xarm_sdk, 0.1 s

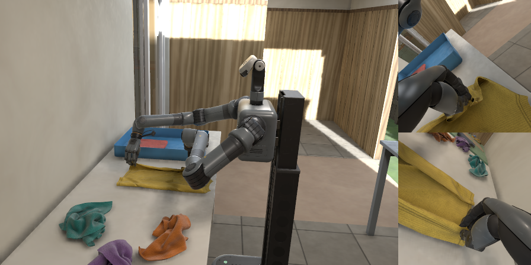R 685 -134 847, 1 1 -100, 19 98 1, 0, tips 17 47 119, 25 59 124, 6 58 124, -13 54 121. L 344 -90 877, 0 1 -100, 3 100 1, 0, tips 16 -51 119, 24 -56 125, 6 -54 124, -13 -50 121. Base. Camera 183 1628 1605, 8 -95 -30, -100 -9 3
right.set_servo_cartesian([684.6, -134.1, 847.2, 179.5, 0.2, 169.1])
right.set_gripper_position(0)
right.move_thumb(16.8, 47.4, 119.3)
right.move_index(24.6, 59.5, 124.4)
right.move_middle(5.6, 58.3, 124.2)
right.move_ring(-13.2, 53.6, 121.1)
left.set_servo_cartesian([344.3, -90.3, 876.9, 179.4, -0.2, 178.2])
left.set_gripper_position(0)
left.move_thumb(16.4, -51.4, 119.0)
left.move_index(24.3, -55.6, 124.7)
left.move_middle(5.6, -53.7, 123.6)
left.move_ring(-12.8, -50.2, 121.4)
base.move(0.0, 0.0, 0.0)

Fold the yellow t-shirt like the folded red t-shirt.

right.set_servo_cartesian([684.8, -126.1, 849.0, 179.4, 0.2, 169.1])
right.move_thumb(20.8, 68.3, 108.2)
right.move_index(22.6, 40.4, 116.3)
right.move_middle(5.6, 48.2, 119.7)
right.move_ring(-13.2, 53.5, 121.1)
left.set_servo_cartesian([344.4, -74.3, 879.8, 179.3, -0.3, 178.2])
left.move_thumb(21.4, -71.2, 107.9)
left.move_index(22.3, -36.9, 116.2)
left.move_middle(5.6, -44.7, 119.6)
left.move_ring(-12.9, -49.8, 121.3)
